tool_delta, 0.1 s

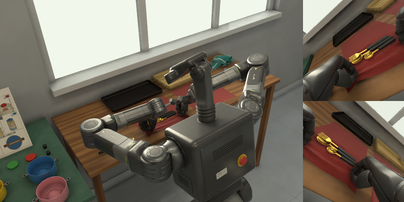R 107 924 1248, -3 100 -5, -56 3 83, 0, tips 14 48 120, 20 55 124, 4 55 122, -12 56 122, -28 58 109. L -56 923 1144, 5 100 0, 57 -3 -82, 0, tips 15 -46 121, 21 -53 124, 4 -55 124, -12 -53 122, -28 -55 109. Base. Camera 937, -3 55 83, 100 6 0

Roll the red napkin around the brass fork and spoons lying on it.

R499502502500500500500t504515493i500489496m500498500r500500500l500500500 L500499502500500500500t504482491i499511495m500504498r500502500l500501500 B500500500
